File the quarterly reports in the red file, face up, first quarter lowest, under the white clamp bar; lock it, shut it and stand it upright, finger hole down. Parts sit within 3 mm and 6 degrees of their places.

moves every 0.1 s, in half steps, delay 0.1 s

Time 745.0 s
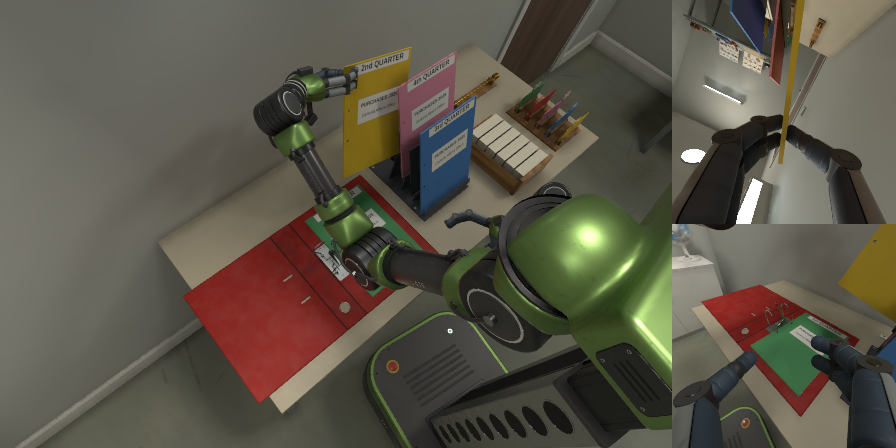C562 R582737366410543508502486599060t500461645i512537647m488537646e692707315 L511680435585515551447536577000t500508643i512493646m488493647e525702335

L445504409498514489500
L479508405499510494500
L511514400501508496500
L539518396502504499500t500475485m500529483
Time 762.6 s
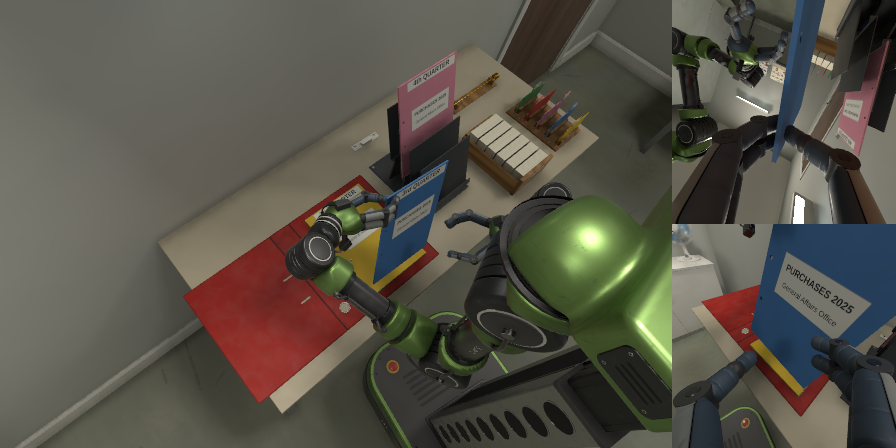C562 R583737366410543508502486599060t500461645i512537647m488537646e692707315 L538705369590512543456534583000t500507643i512493646m488491647e568720292

L456544529483498492500
L438544553476498488500
L427546567471496485500
L424552570468492486500
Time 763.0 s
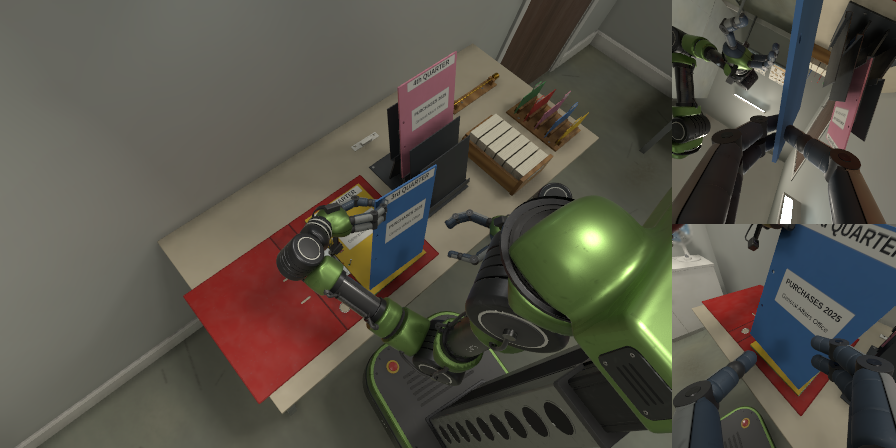C562 R583737365410543508502486599060t500461645i512537647m488537646e692707315 L531713374590511543457544579000t500507643i512492646m488492646e559720297

L424558568465486490500t500474485i500526485m500528483
L430564562465484492500
L436566555463482493500
L441568548463482491500
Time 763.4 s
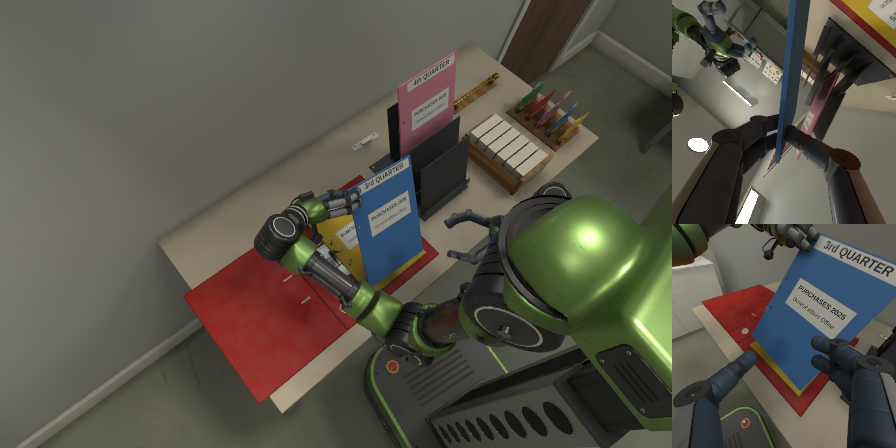C562 R582737366410543508502486599060t500461645i512537647m488537646e692707315 L519722385588513546456560567000t500507644i512492646m488492646e550719303

L447570541463482489500
L450572536464482487500
L454574530462482487500i500527484m500525484
L457578527462484489500
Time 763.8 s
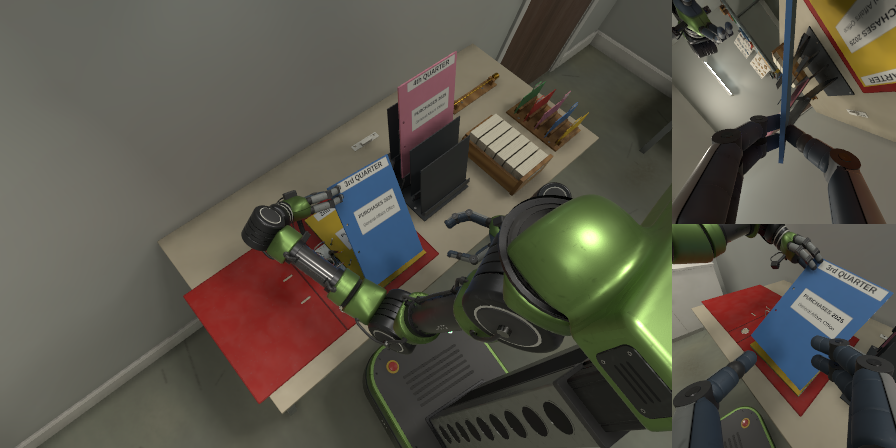C562 R582737366410543508502486599060t500461645i512537647m488537646e692707315 L509734393584517551456576548000t500508644i512492646m488493645e542717309

L462580522462484489500
L467584517462486487500
L472586514462488485500
L477588509465490482500
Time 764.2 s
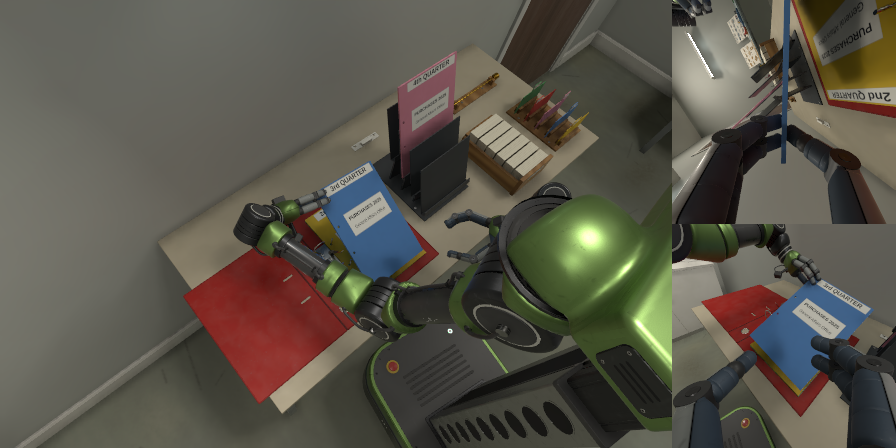C562 R582737366410543508502486599060t500461645i512537647m488537646e692707315 L502748397581522554459588526000t500508644i512492646m488494645e535714314

L480586506470492481500m500524486
L485580501472494479500
L488570499476494482500
L495546497
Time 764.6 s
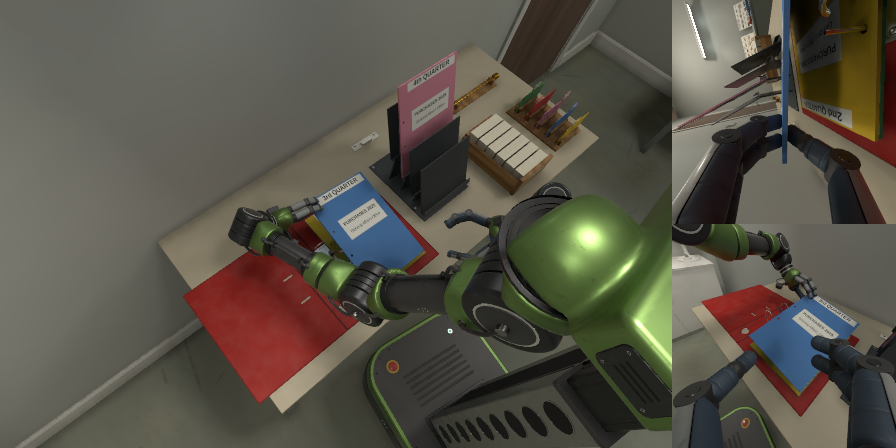C562 R582737366410543508502486599060t500461645i512537647m488537646e692707315 L498763399581522554470595507000t500508644i512492646m488494645e526708321

L499522498491498496500
hold
L502500499
hold
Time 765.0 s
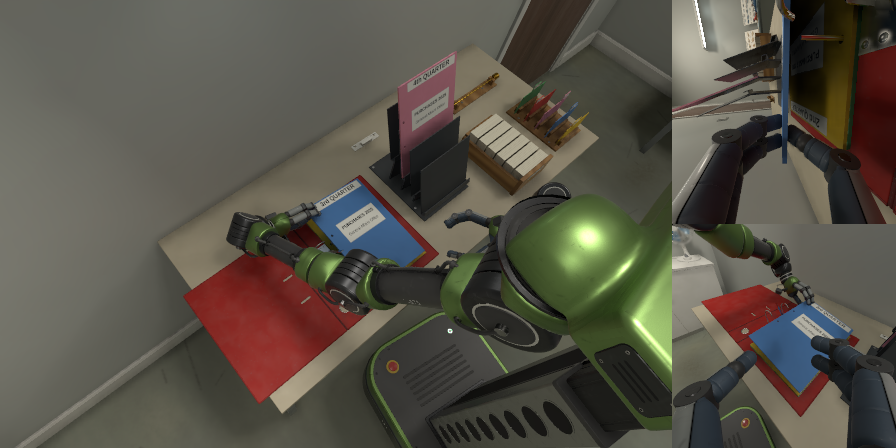C562 R582737366410543508502486599060t500461645i512537647m488537646e692707315 L497769399581521554475597499000t500508644i512492646m488494645e521705324

hold
L500498498504500501500
L501500496508500500500
hold
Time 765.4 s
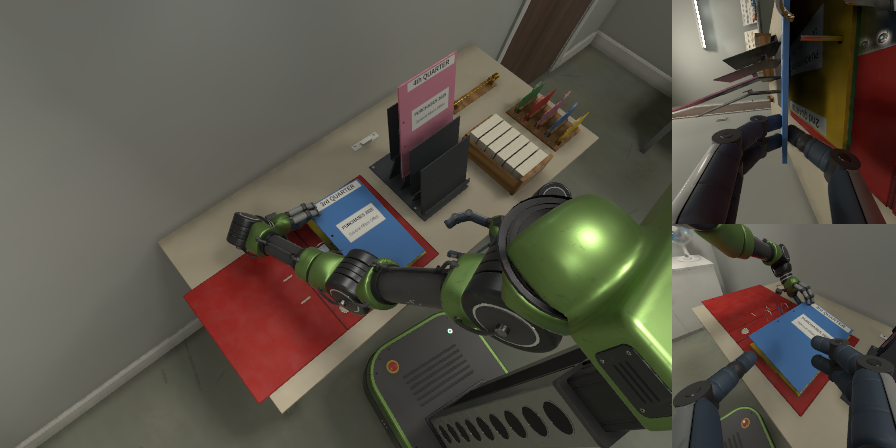C562 R582737366410543508502486599060t500461645i512537647m488537646e692707315 L497769399581521554475597500000t500508644i512492646m488494645e521705324

Li500528483m500523486
hold
L502498499
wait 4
L504496499
hold
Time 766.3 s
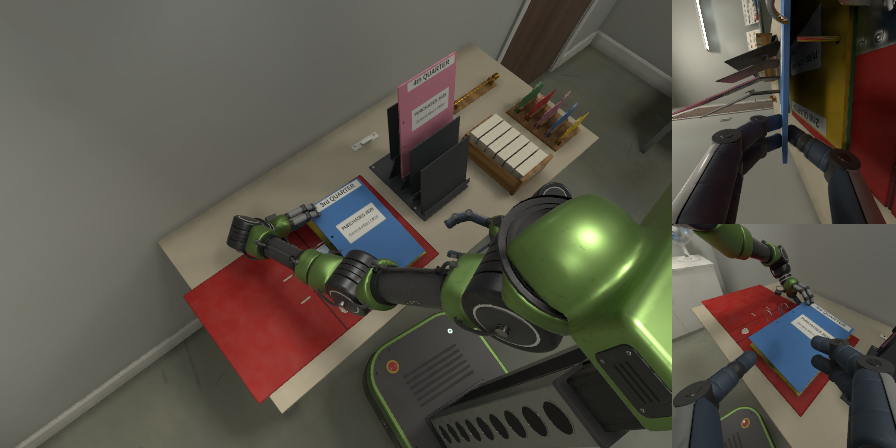C562 R582737366410543508502486599060t500461645i512537647m488537646e692707315 L497770398581519555476597502000t500508644i512492646m488494645e521705324

hold
hold
hold
L504502499507502497500
L504506499511502496500
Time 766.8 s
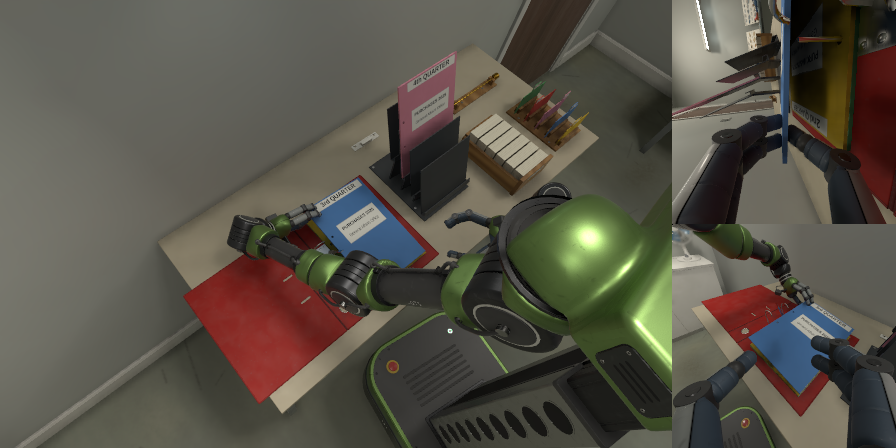C562 R582737366410543508502486599060t500461645i512537647m488537646e692707315 L497769398581519555476597502000t500508644i512492646m488494645e521705324

L504506501511504496500
L504504501
L504506501495502503500
L502510500488498509500
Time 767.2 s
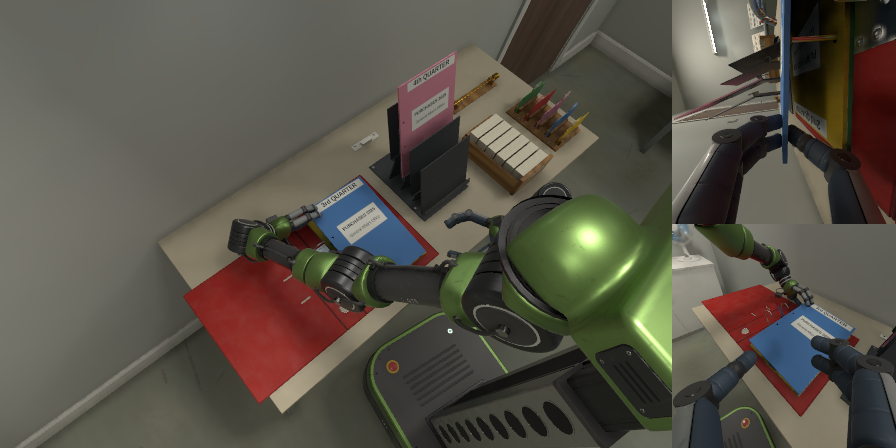C562 R582737366410543508502486599060t500461645i512537647m488537646e692707315 L498771398583514554478597508000t500508644i512492646m488494645e518703325

L502512500480498514500
L502514500480496516500i500529482m500522487
L502514500480498516500
L502514500480498514500
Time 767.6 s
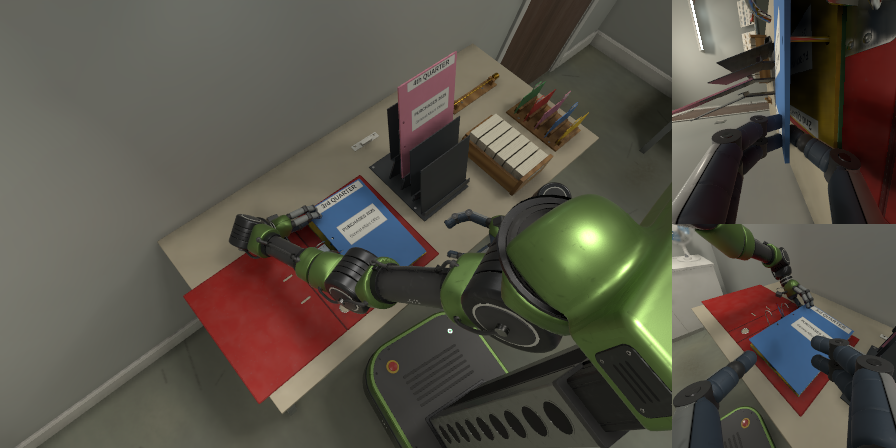C562 R582737366410543508502486599060t500461645i512537647m488537646e692707315 L498773399581524553472596498000t500508645i512492646m488494645e521705325

L502512500480498516500
L502512499480498516500
L502512499481498518500
L502510499484498517500t500471482i500528483m500521489
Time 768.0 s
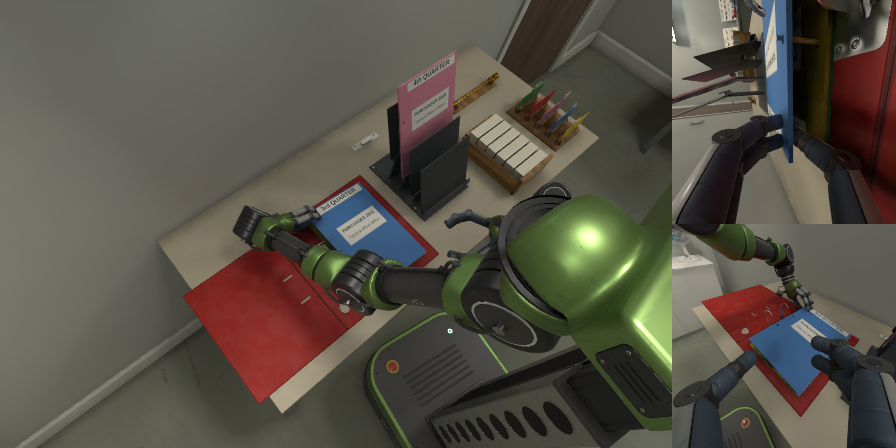C562 R582737366410543508502486599060t500461645i512537647m488537646e692707315 L497776399577539550464592485000t500509645i512493646m488495644e525707324

L504506501489500512500
L502502500494500507500
hold
hold
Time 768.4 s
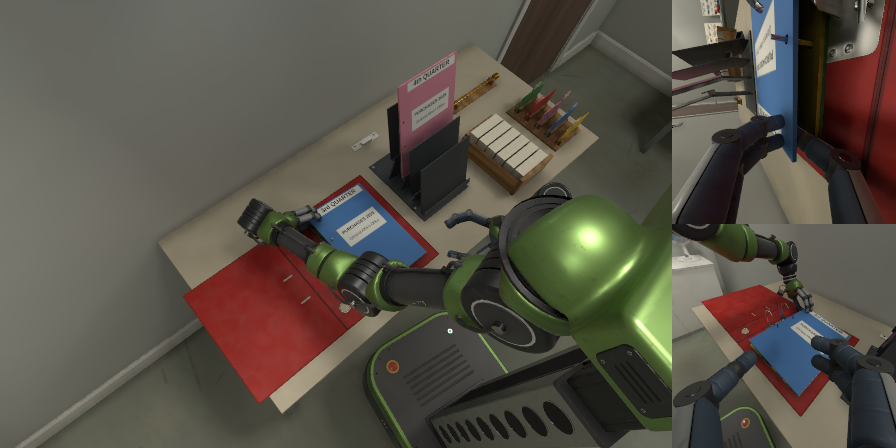C562 R582737366410543508502486599060t500461645i512537647m488537646e692707315 L498777399575546548459589479000t500510646i512493646m488495644e527707324

hold
hold
L500498498493500511500t500483492i500514493m500511495
L499496498487498520500t500501500i500501500m500501500
L499494496483498527500t500501500i500499500m500499500
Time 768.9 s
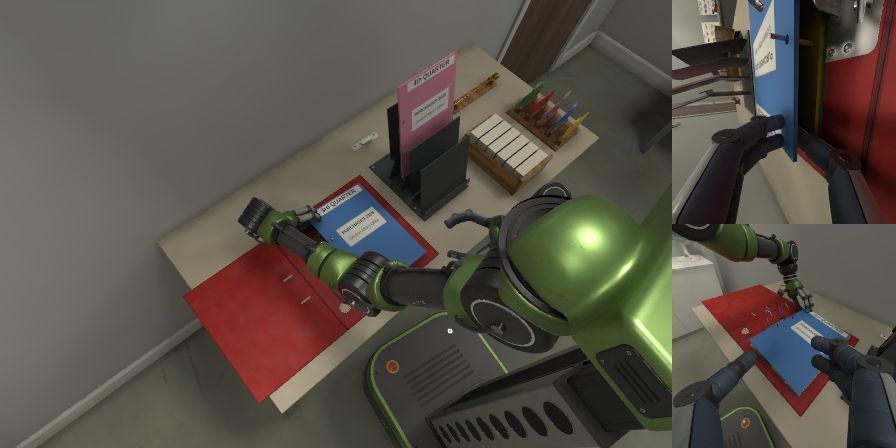C562 R582737366410543508502486599060t500461645i512537647m488537646e692707315 L497778399573549547457587478000t500511646i512493646m488495645e527708324

L501492496483498527500t500502499i500497500m500497500
L499492496485500527500t500502499i500496500m500496500
L497492495486500525500t500506499i500491500m500490501
L484494488490500518500t500506499i500489500m500490501
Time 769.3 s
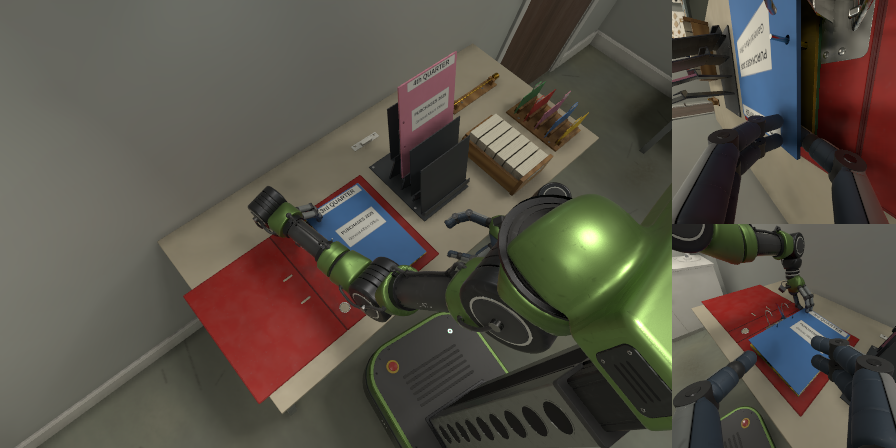C562 R582737366410543508502486599060t500461645i512537647m488537646e692707315 L497777398564564542444577469008t500516646i512490646m488491645e533711323

L474494481t500505499i500492501m500492501
L467482476t500503499i500496501
L467464476500500502500m500498501
L476438482t500499500
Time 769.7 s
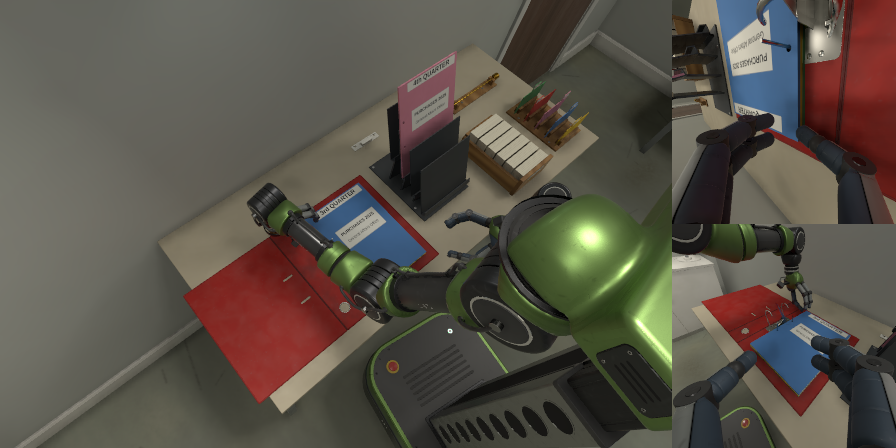C562 R582737366410543508502486599060t500461645i512537647m488537646e692707315 L492775395560569540440572466023t500522645i512481647m488482646e534711322

L486416489502500500500t500497501i500503500m500502501
L500404500508502502500t500496501
L513404513518506504500t500498500i500501500m500501500
L528412527528510504500t500495498i500505499m500505498
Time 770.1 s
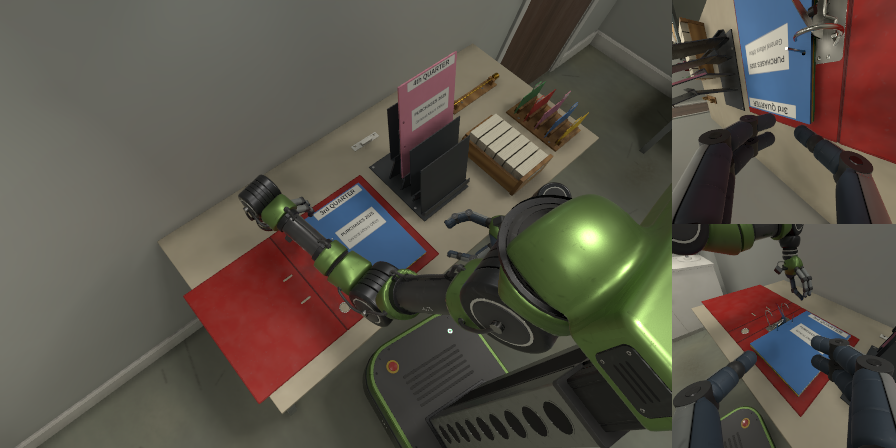C562 R582737366410543508502486599060t500461645i512537647m488537646e692707315 L490760394559569542438572470019t500519646i512483647m488483647e534712320

L540420538537512507500t500498500i500501500m500501500
L549424544541512508500
L553426547545512509500
L553424545545512509500m500499500
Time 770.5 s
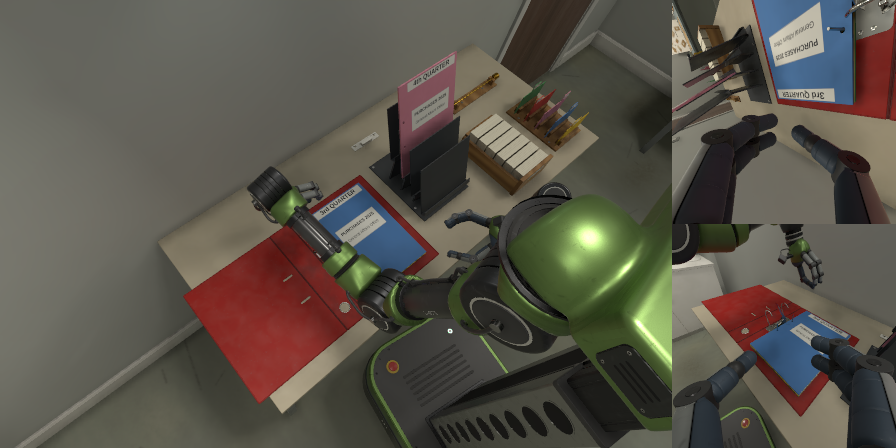C562 R582737366410543508502486599060t500461645i512537647m488537646e692707315 L497746402559561553433574491016t500517646i512484646m488485647e539714317

L551424543545512509500
L553424543545512511500
L553424543547512511500
L554422542547512511500
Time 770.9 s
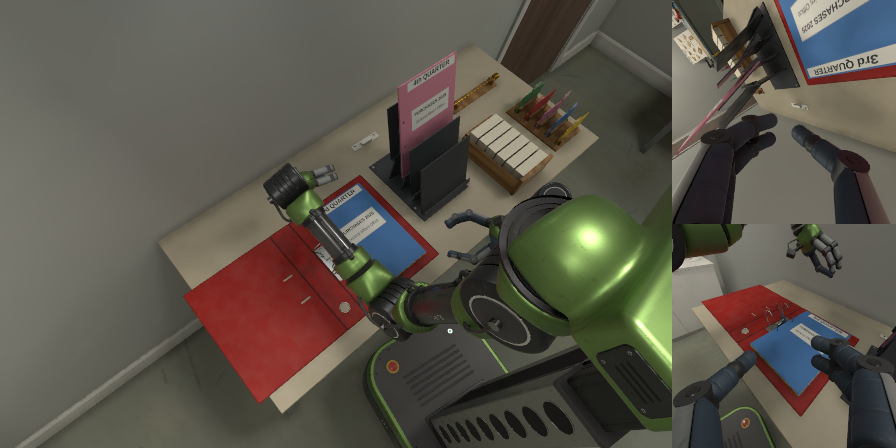C562 R582737366410543508502486599060t500461645i512537647m488537646e692707315 L506733410560549563429568515016t500517646i512484646m488484647e545716314

L554422540545512509500
L554420540545512509500
L554420540545512509500
L556420540545512511500
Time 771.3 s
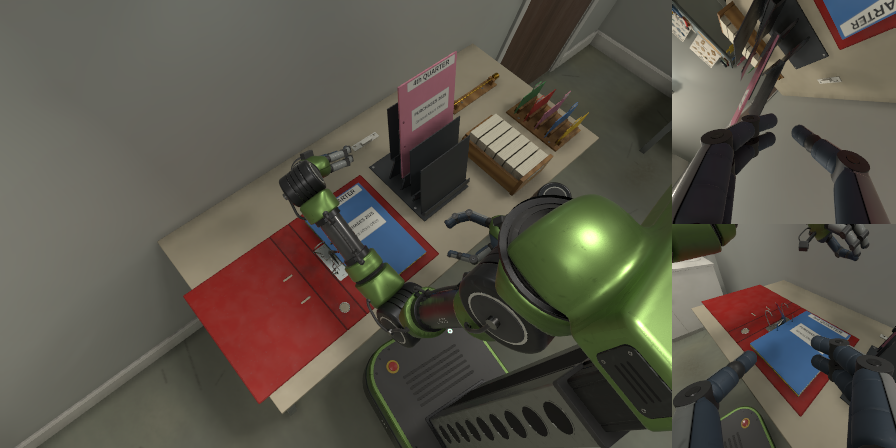C562 R582737366410543508502486599060t500461645i512537647m488537646e692707315 L515720417562535570427557537016t500517646i512484646m488484647e548718312

L557420538545512511500
L556420540545512511500
L556422540545512511500
L561432545539510509500
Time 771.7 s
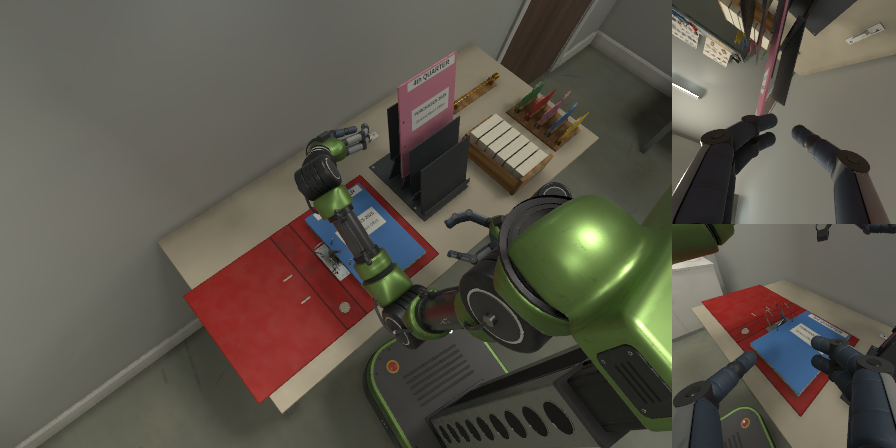C562 R582737366410543508502486599060t500461645i512537647m488537646e692707315 L524708424565523572427543553016t500517646i512484646m488484647e550718311

L567446549531508507500
L576466559520504503500
L578482562
L559492547
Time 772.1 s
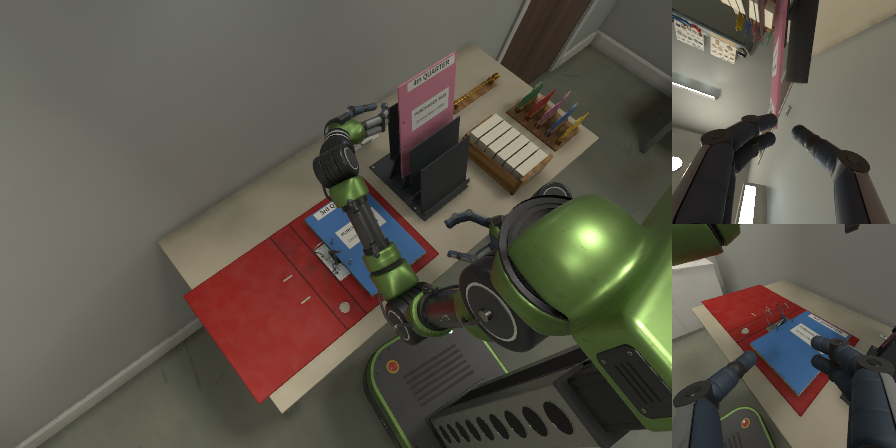C562 R582737366410543508502486599060t500461645i512537647m488537646e692707315 L537699434568513572428530562016t500517646i512484646m488484647e553718314

L531496524
hold
hold
hold
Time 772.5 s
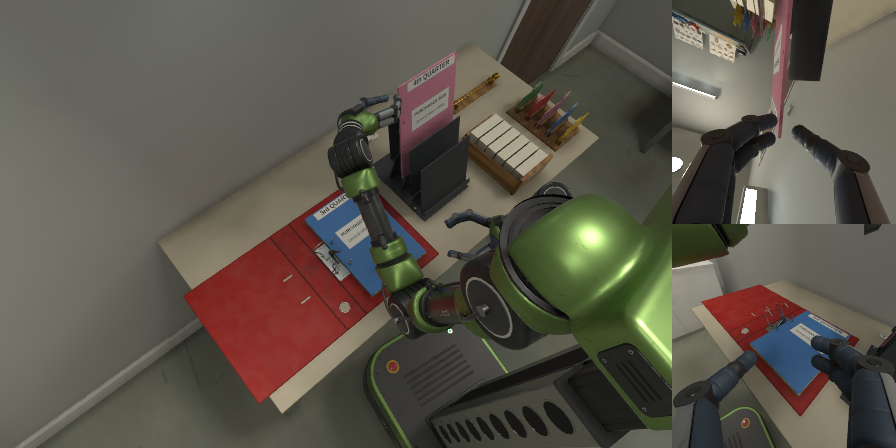C562 R583737366410543508502486599060t500461645i512537647m488537646e692707315 L541699438568512572428530562016t500517646i512484646m488484647e553718315

hold
hold
L501500496
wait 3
L516498512
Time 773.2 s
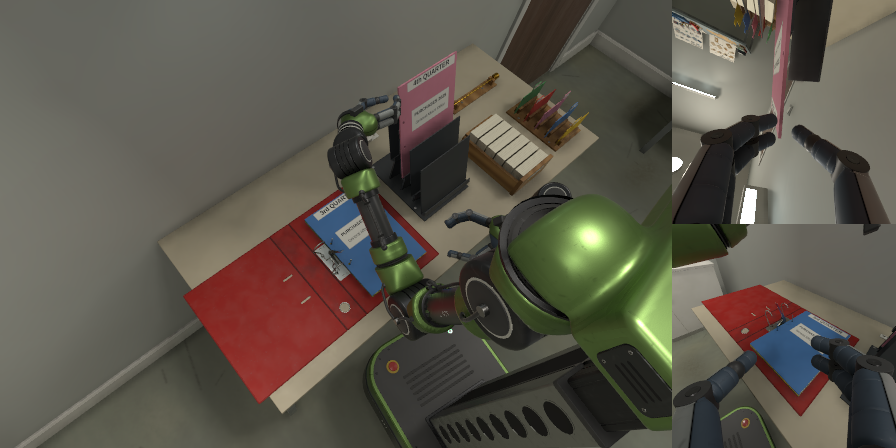C562 R583737366410543508502486599060t500461645i512537647m488537646e692707315 L541699437568512572428530562016t500517646i512484646m488484647e553718315

L531498524500502500500
L543498535
L545500535t500495500i500504500m500504500
L537498527i500505500m500505500
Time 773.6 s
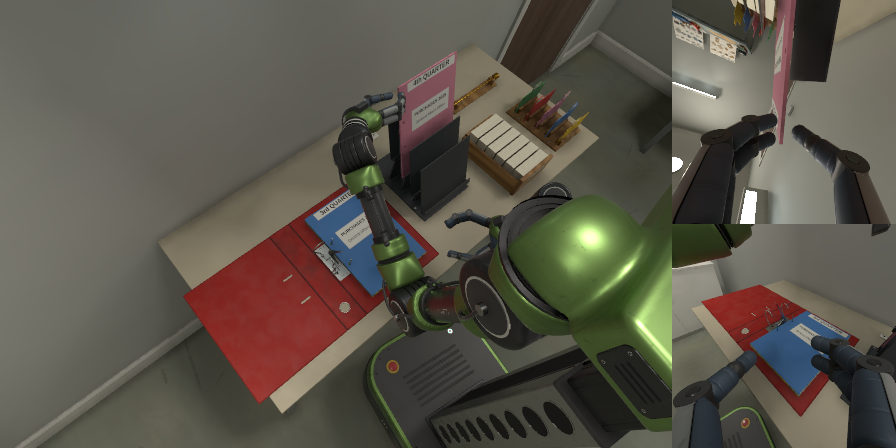C562 R582737366410543508502486599060t500461645i512537647m488537646e692707315 L544699441568512572428530563016t500517646i512484646m488484647e554717317

L525498516t500494500i500505500m500505500
L514498510t500494500i500505500m500505500
L509498506t500494500i500505500m500505500
L507498504t500494500i500505500m500505500
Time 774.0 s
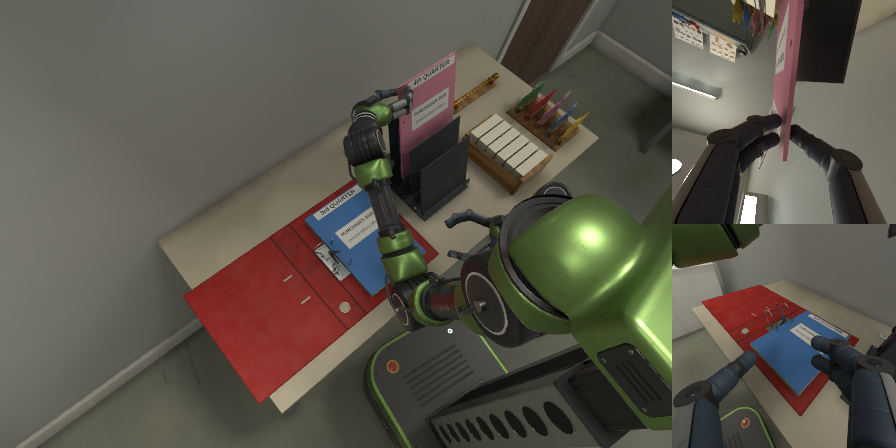C562 R583737366410543508502486599060t500461645i512537647m488537646e692707315 L549699445568512572428530563003t500510646i512490647m488490647e554717319

Lt500493497i500505498m500505498
Lt500481489i500514493m500515493
Lt500471480i500523487m500523487
Lt500469478i500525485m500525485
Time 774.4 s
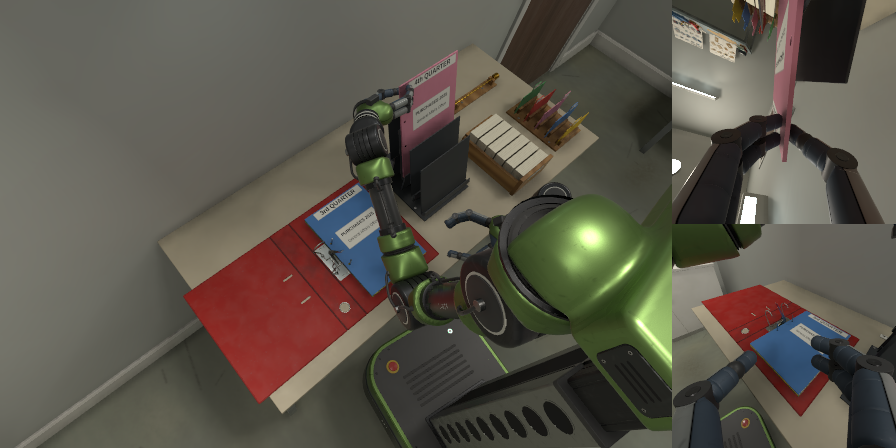C562 R583737366410543508502486599060t500461645i512537647m488537646e692707315 L550699446568512572428530563000t500508645i512491647m488491647e554717319

Li500526485m500526485
hold
Li500525486
L489490493500502502500
L471472485497504505500
L451458474494510507500
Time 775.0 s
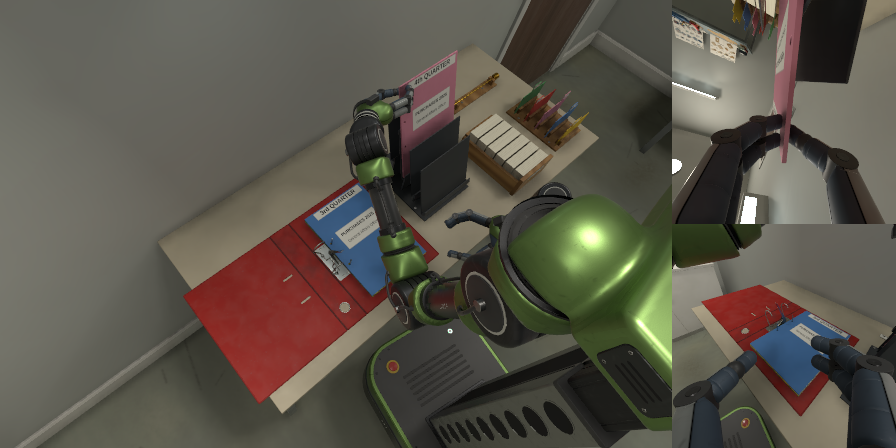C562 R583737366410543508502486599060t500461645i512537647m488537646e692707315 L549698445569513571429530564000t500507645i512492646m488492646e553716320

L435452464493514504500
L423456453493520503500
L413462442492526498500
L405472432493528494500
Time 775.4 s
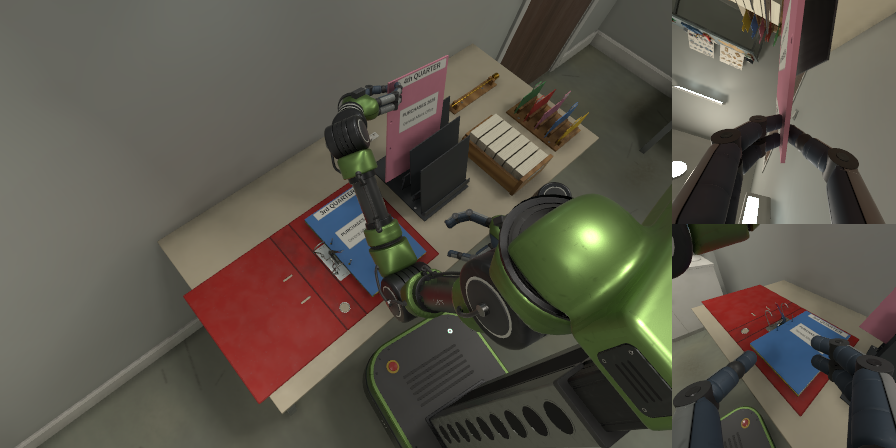C562 R583737366410543508502486599060t500461645i512537647m488537646e692707315 L538691439575518564434531568000t500507645i512492646m488492646e546714325

L402480426496528491500
L401488421496524489500
L406492418499520487500
L419496415498516489500t500471481i500526486m500527484
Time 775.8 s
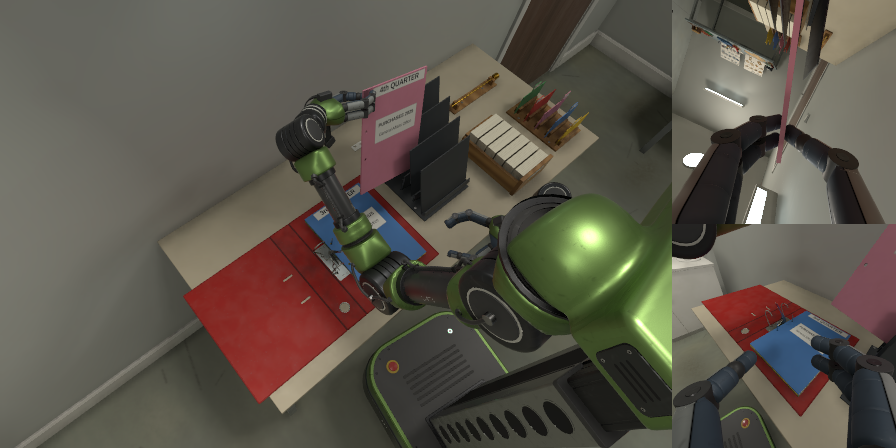C562 R582737366410543508502486599060t500461645i512537647m488537646e692707315 L524688428584516552445535576000t500506644i512492646m488491647e537711326

L439500412500514490500
L467502406499512494500
L494502402501508496500
L522500398502506499500
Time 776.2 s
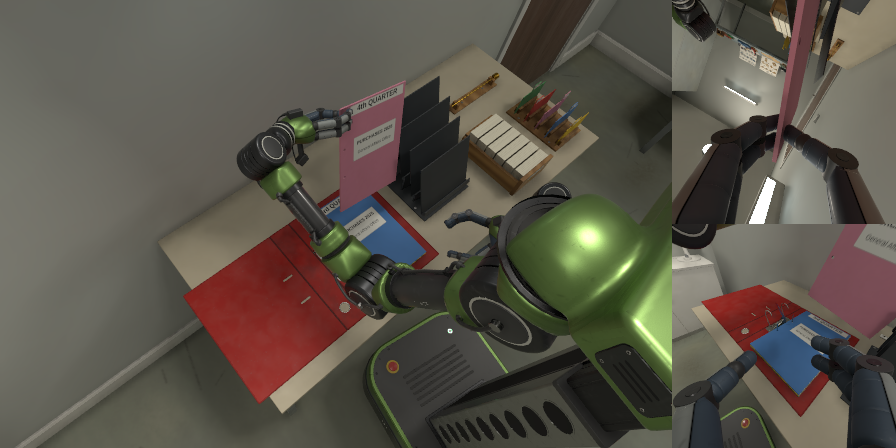C562 R582737366410543508502486599060t500461645i512537647m488537646e692707315 L512688413589511545454539580000t500506644i512492646m488490647e531710323

L546500394506504501500t500473482i500526485m500529483
L560504393506502501500
L566508396505502503500
L566514405
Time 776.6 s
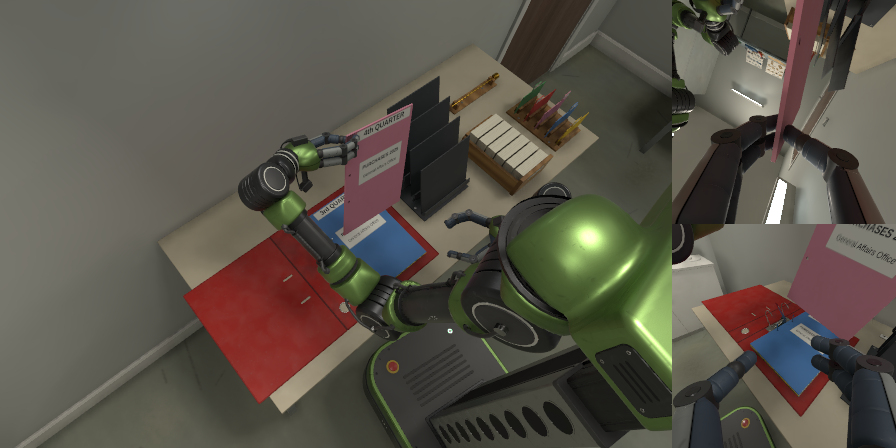C562 R582737366410543508502486599060t500461645i512537647m488537646e692707315 L517689396589511543456537582000t500506644i512492646m488490647e538715313

L564520412504502501500
L561530424
L559540434
L557548442
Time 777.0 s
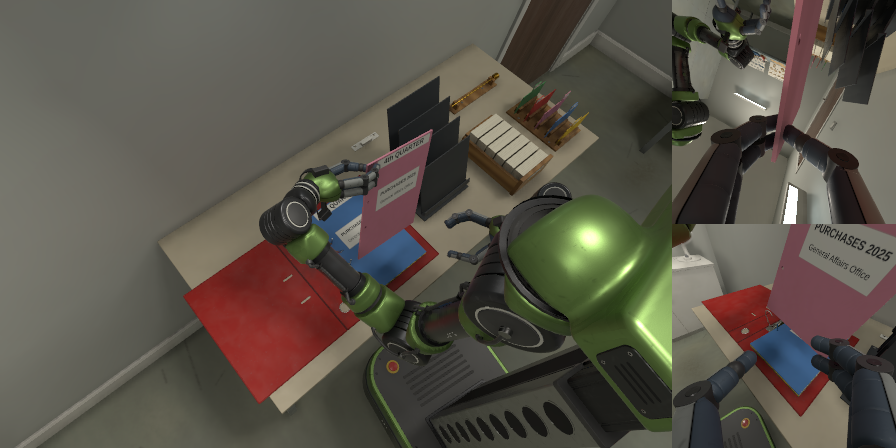C562 R582737366410543508502486599060t500461645i512537647m488537646e692707315 L528692380589512543455534583000t500506644i512492646m488490647e552719302

L556552447500500500500
L547544458t500473483m500530482
L529526474
L513510489
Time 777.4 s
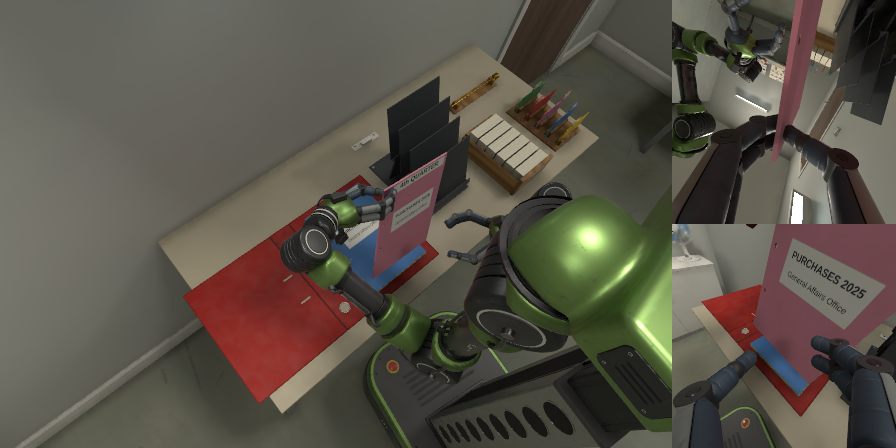C562 R583737366410543508502486599060t500461645i512537647m488537646e692707315 L538701371589512544455534583000t500506644i512492646m488490647e567720293

hold
hold
hold
hold
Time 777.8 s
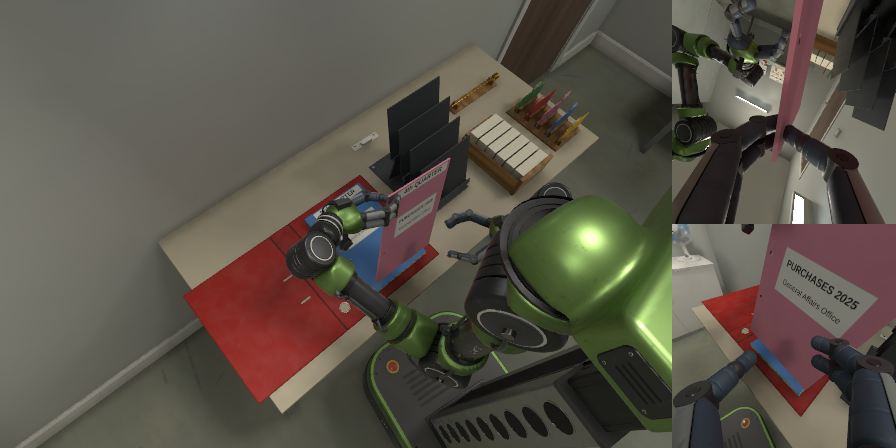C562 R582737366410543508502486599060t500461645i512537647m488537646e692707315 L539702370589512544455534583000t500506644i512492646m488490647e568720293

Lt500474484i500527485
L499508498
L492526492
L478542497497500497500
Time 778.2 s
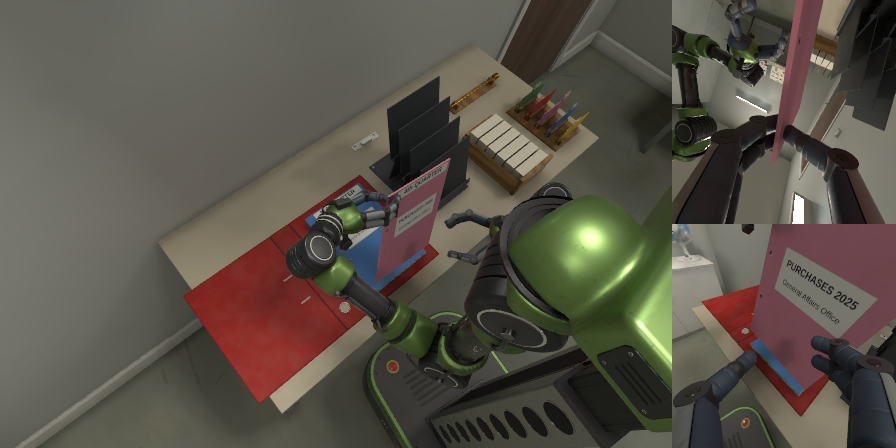C562 R583737366410543508502486599060t500461645i512537647m488537646e692707315 L539703370589512543455534583000t500506644i512492646m488490647e567720293

L464546512491500494500
L449546535484498490500
L436546555475498486500
L427550567468494486500
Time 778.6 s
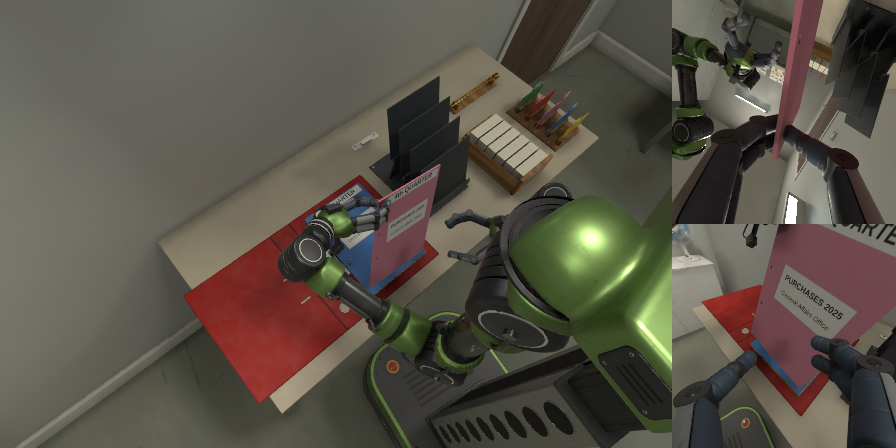C562 R583737366410543508502486599060t500461645i512537647m488537646e692707315 L533710372590511543456539581000t500506644i512492646m488490647e564721294

L424556570466492488500
L427562567465486490500
L432566560463484491500
L439570551463484491500t500474485i500528483m500529482
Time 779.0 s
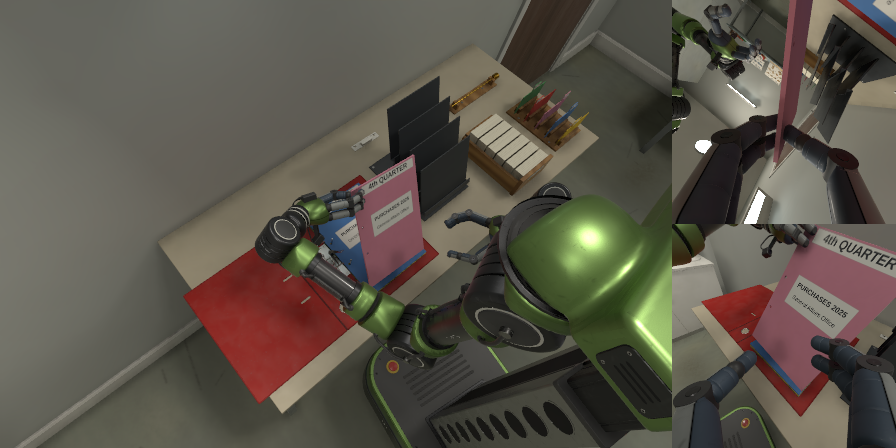C562 R582737366410543508502486599060t500461645i512537647m488537646e692707315 L520719383589512544457557570000t500506644i512491647m488491646e551719302

L444570544462484489500
L448572539462482487500
L453574534462482487500
L456578529462484487500
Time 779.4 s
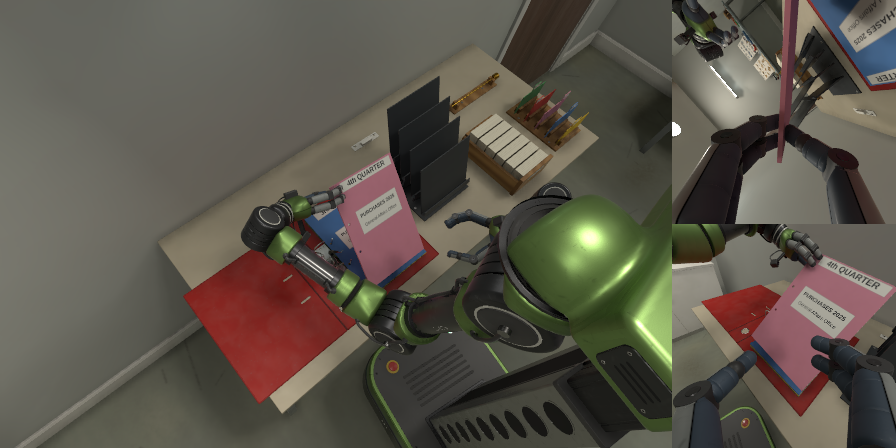C562 R582737366410543508502486599060t500461645i512537647m488537646e692707315 L510732392586515549457574552000t500507644i512491647m488492646e542717309

L460580523462484487500
L464584520462486487500
L470586515462488487500
L475588511465490483500t500473483m500527484
